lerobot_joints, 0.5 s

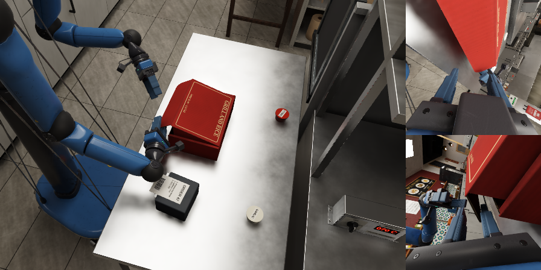R joints 14 3 71 79 -100 134, 423 -76 104, 1 99 -13, 47 -12 -87, 30. L joints -7 -22 119 45 -62 31, 394 37 139, 45 -69 -57, 31 -48 82, 59. Torso joints 815. Base. Camera 543 -824 1067, 3 59 -81, 100 2 6
{"right_j1.pos": 13.5, "right_j2.pos": 2.8, "right_j3.pos": 70.8, "right_j4.pos": 79.0, "right_j5.pos": -99.9, "right_j6.pos": 133.8, "right_grip.pos": 32, "left_j1.pos": -6.8, "left_j2.pos": -22.4, "left_j3.pos": 118.5, "left_j4.pos": 45.3, "left_j5.pos": -62.3, "left_j6.pos": 30.7, "left_grip.pos": 63, "t1.pos": 815.4, "forward.pos": 0.0, "left.pos": 0.0, "turn_left.pos": 0.0}

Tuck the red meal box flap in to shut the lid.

{"right_j1.pos": 13.5, "right_j2.pos": 3.0, "right_j3.pos": 70.6, "right_j4.pos": 79.0, "right_j5.pos": -99.8, "right_j6.pos": 133.6, "right_grip.pos": 2, "left_j1.pos": -6.8, "left_j2.pos": -22.4, "left_j3.pos": 118.5, "left_j4.pos": 45.3, "left_j5.pos": -62.3, "left_j6.pos": 30.7, "left_grip.pos": 63, "t1.pos": 815.4, "forward.pos": -0.1, "left.pos": 0.0, "turn_left.pos": 0.0}
